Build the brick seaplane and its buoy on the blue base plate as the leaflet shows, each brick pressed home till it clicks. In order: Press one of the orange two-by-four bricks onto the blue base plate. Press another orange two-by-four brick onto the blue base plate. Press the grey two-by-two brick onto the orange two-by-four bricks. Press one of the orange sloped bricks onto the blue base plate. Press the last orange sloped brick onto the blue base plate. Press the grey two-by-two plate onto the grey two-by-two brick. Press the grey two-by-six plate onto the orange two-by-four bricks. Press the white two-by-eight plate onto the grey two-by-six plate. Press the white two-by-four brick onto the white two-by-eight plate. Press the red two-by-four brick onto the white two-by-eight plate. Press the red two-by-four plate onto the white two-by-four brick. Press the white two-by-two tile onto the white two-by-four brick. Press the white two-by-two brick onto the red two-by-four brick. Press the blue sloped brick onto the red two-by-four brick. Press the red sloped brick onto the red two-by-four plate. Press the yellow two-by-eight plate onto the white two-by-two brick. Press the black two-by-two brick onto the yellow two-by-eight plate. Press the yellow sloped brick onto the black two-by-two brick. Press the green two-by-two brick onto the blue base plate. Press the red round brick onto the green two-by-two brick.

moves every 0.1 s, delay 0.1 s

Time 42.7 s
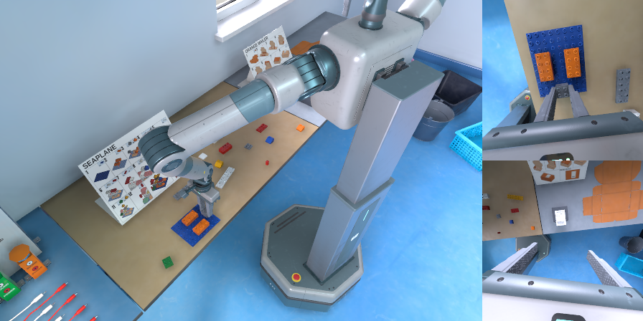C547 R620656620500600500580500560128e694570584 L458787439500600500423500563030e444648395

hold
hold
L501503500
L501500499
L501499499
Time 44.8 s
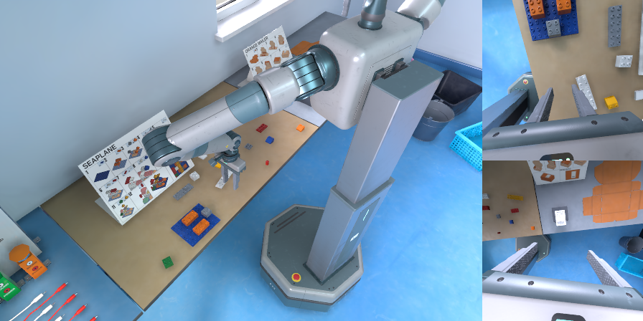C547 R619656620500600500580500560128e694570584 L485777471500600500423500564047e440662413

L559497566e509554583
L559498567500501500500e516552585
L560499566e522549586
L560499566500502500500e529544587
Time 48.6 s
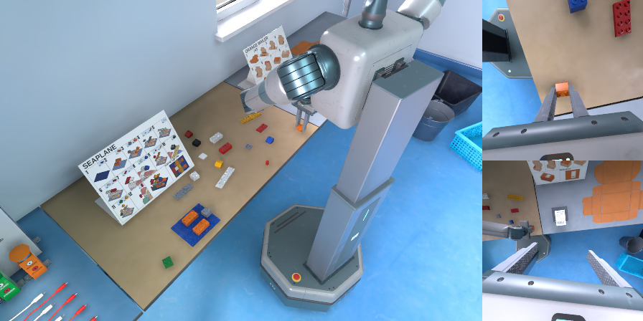C547 R620656620500600499580501560128e694570584 L571788573500600500428500569030e506704521

L461484451
L452485440500499499500
L447488433
L446490431499499500500
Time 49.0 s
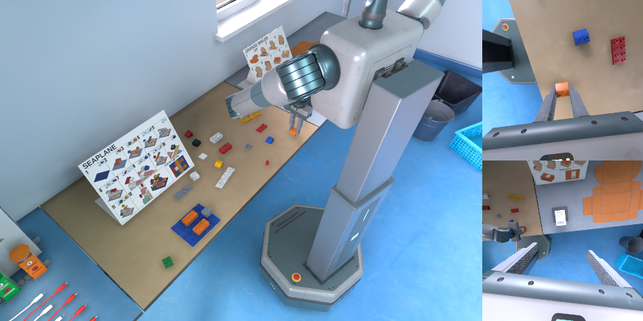C547 R620656620500600499580501560128e694570584 L559783558500600501428499569030e492704513

L445491430499499500500
L445492430
L445493429499499500500
L445493430
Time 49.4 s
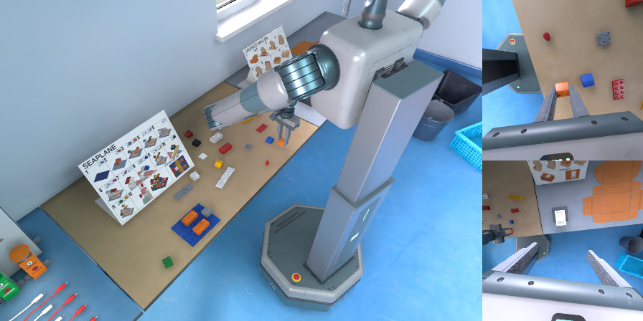C547 R620656620500600499580501560128e695570584 L542780536500600501427500568030e471703495

L445494429499499500500
L445494429
L446495430499499500500
L446495430500498501500e461465422
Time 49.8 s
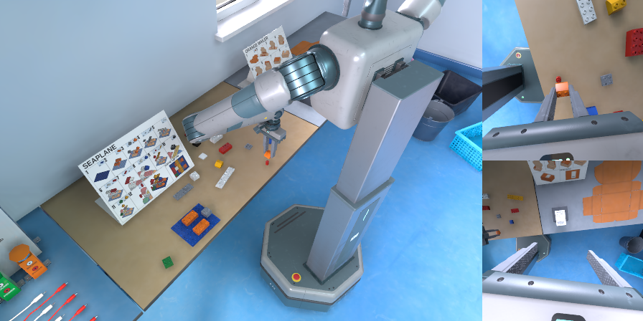C547 R620656620500600499580501560128e695570584 L524779513501600501426500568030e455698471

L446495430
L445495430
L445496430499499500500
L445496430
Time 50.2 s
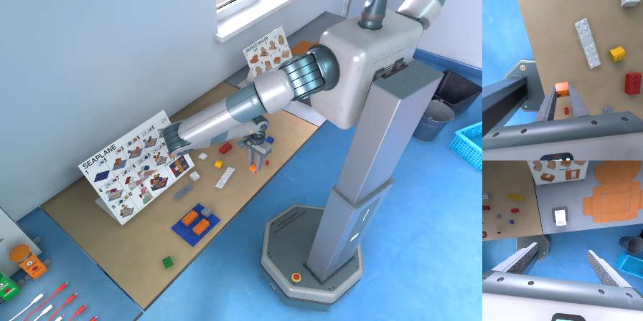C547 R620656620500600499580501560128e695570584 L507777491500600501425499567030e444686445

L445497430e489441420
L446497430500499500500e495438423
L445497431e502438428
L446498431500498500500e508440432
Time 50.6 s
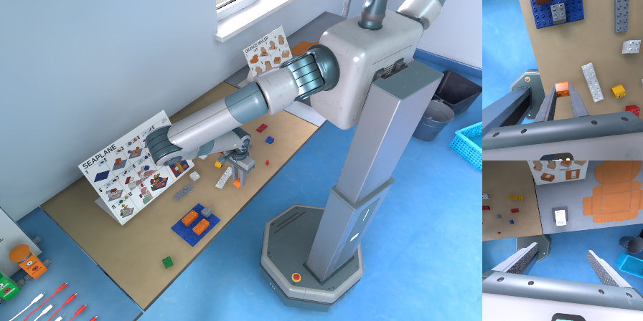C547 R619656620500600500580501560128e695570584 L489777468500600500425500566030e440667418

L445498430e513443439
L446499430
L445499430
L445500431500499501500
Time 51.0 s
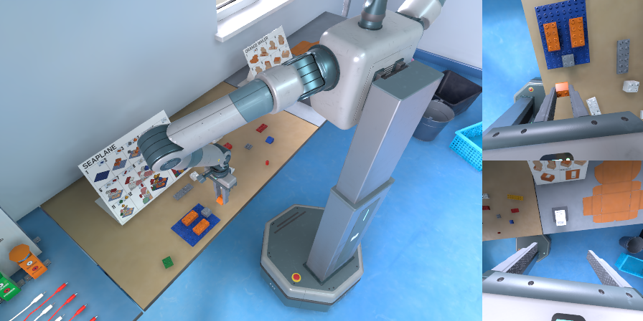C547 R619656620500600500580500560128e695570584 L472776446500600500424500565030e443649397

L445501430
L446503432500499501500
L450507438
L458511447500499500500
